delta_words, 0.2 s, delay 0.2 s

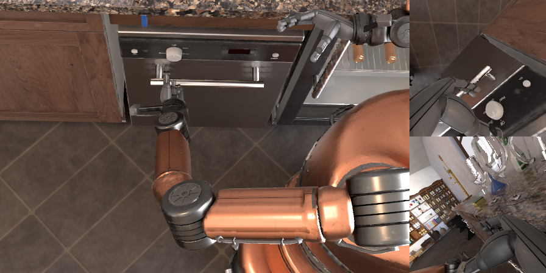R 252 1041 598, -78 9 -61, -61 5 79, 81, tips 13 -10 103, 18 89 104, 3 90 105, -11 90 102. L -9 1316 644, -7 2 100, -13 -99 1, 70, tips 13 2 105, 20 -81 105, 5 -81 105, -9 -34 56. Camera 1984, 6 94 35, 100 -6 0

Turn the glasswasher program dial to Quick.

R right 0 L right 1 down 2 away 14 tipaway 1 tipright 5 close 1t500500499i500501500m500500500r501500500
